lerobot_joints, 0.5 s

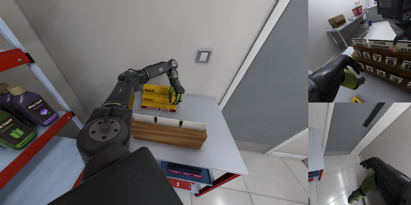R joints 146 51 -94 100 -77 98 -130, 406 -228 500, 0 0 -100, 100 0 0, 96, tips 15 -12 123, 21 106 124, 4 106 125, -13 107 122, -28 104 102. L joints 78 62 -75 59 125 -105 -77, 428 413 159, -32 -8 -94, -9 99 -6, 14, tips 15 -33 124, 24 -61 125, 6 -61 125, -10 -40 66, -22 -39 60. Torso joints 452. Base. Head 57 41. Camera 69 72 579, 41 63 -66, 84 -55 0
{"right_j1.pos": 145.5, "right_j2.pos": 50.6, "right_j3.pos": -94.2, "right_j4.pos": 99.6, "right_j5.pos": -76.7, "right_j6.pos": 98.0, "right_j7.pos": -130.5, "right_grip.pos": 100, "right_thumb_x.pos": 14.9, "right_thumb_y.pos": -12.0, "right_thumb_z.pos": 123.1, "right_index_x.pos": 21.1, "right_index_y.pos": 105.6, "right_index_z.pos": 124.2, "right_middle_x.pos": 3.9, "right_middle_y.pos": 106.3, "right_middle_z.pos": 125.3, "right_ring_x.pos": -12.6, "right_ring_y.pos": 106.7, "right_ring_z.pos": 121.6, "right_little_x.pos": -28.2, "right_little_y.pos": 104.3, "right_little_z.pos": 102.2, "left_j1.pos": 78.0, "left_j2.pos": 62.3, "left_j3.pos": -74.7, "left_j4.pos": 58.7, "left_j5.pos": 125.0, "left_j6.pos": -105.1, "left_j7.pos": -77.1, "left_grip.pos": 14, "left_thumb_x.pos": 15.3, "left_thumb_y.pos": -32.6, "left_thumb_z.pos": 124.2, "left_index_x.pos": 23.6, "left_index_y.pos": -61.0, "left_index_z.pos": 125.3, "left_middle_x.pos": 5.8, "left_middle_y.pos": -61.2, "left_middle_z.pos": 125.0, "left_ring_x.pos": -9.7, "left_ring_y.pos": -40.4, "left_ring_z.pos": 66.3, "left_little_x.pos": -21.5, "left_little_y.pos": -39.2, "left_little_z.pos": 59.9, "t1.pos": 451.7, "forward.pos": 0.0, "left.pos": 0.0, "turn_left.pos": 0.0, "pan.pos": 56.8, "tilt.pos": 41.2}

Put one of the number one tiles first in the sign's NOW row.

{"right_j1.pos": 145.5, "right_j2.pos": 50.7, "right_j3.pos": -94.3, "right_j4.pos": 99.7, "right_j5.pos": -76.7, "right_j6.pos": 97.9, "right_j7.pos": -130.4, "right_grip.pos": 100, "right_thumb_x.pos": 14.9, "right_thumb_y.pos": -12.0, "right_thumb_z.pos": 123.1, "right_index_x.pos": 21.1, "right_index_y.pos": 105.6, "right_index_z.pos": 124.3, "right_middle_x.pos": 3.9, "right_middle_y.pos": 106.3, "right_middle_z.pos": 125.3, "right_ring_x.pos": -12.6, "right_ring_y.pos": 106.7, "right_ring_z.pos": 121.6, "right_little_x.pos": -28.2, "right_little_y.pos": 104.3, "right_little_z.pos": 102.2, "left_j1.pos": 75.8, "left_j2.pos": 61.7, "left_j3.pos": -73.8, "left_j4.pos": 73.3, "left_j5.pos": 126.5, "left_j6.pos": -111.3, "left_j7.pos": -103.6, "left_grip.pos": 14, "left_thumb_x.pos": 15.4, "left_thumb_y.pos": -32.4, "left_thumb_z.pos": 124.2, "left_index_x.pos": 24.2, "left_index_y.pos": -61.3, "left_index_z.pos": 125.3, "left_middle_x.pos": 5.8, "left_middle_y.pos": -61.4, "left_middle_z.pos": 125.1, "left_ring_x.pos": -9.7, "left_ring_y.pos": -40.4, "left_ring_z.pos": 65.8, "left_little_x.pos": -21.1, "left_little_y.pos": -39.0, "left_little_z.pos": 59.3, "t1.pos": 452.4, "forward.pos": 0.0, "left.pos": 0.0, "turn_left.pos": 0.0, "pan.pos": 56.7, "tilt.pos": 41.2}
